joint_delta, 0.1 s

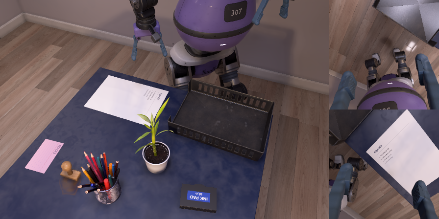R joints 23 118 -34 127 107 -66 34, 305 -465 215, 4 3 -100, -23 -97 -4, 100. L joints 111 -1 -89 77 -70 96 -101, 439 -71 347, 0 0 -100, 0 -100 0, 100. Torso joints 211. Camera 1071 -725 807, -62 26 -74, 39 92 0

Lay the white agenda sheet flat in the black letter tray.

R549468400460455520548500 L501500500499501501500500 T499
